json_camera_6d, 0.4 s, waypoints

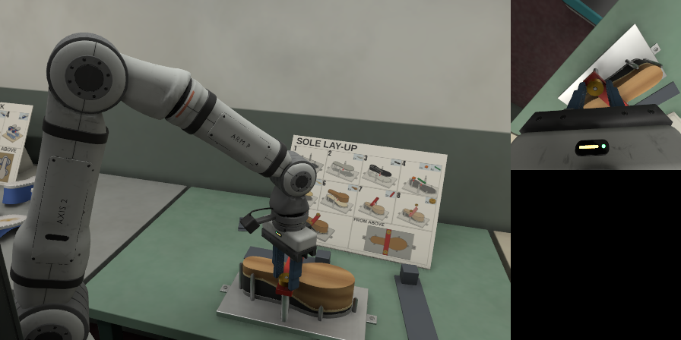R 61 214 830, -2 93 37, -57 -31 76, 38. Base. Camera 631, 2 -93 -38
{"arm": {"position": [0.061, 0.214, 0.830], "rotation": [-0.820, 0.195, -0.538, -0.572, -0.315, 0.757], "gripper": 0.038}, "base": [0.000, 0.000, 0.000]}

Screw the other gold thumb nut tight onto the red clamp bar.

{"arm": {"position": [0.061, 0.214, 0.830], "rotation": [-0.199, 0.360, -0.912, -0.980, -0.086, 0.179], "gripper": 0.038}, "base": [0.000, 0.000, 0.000]}
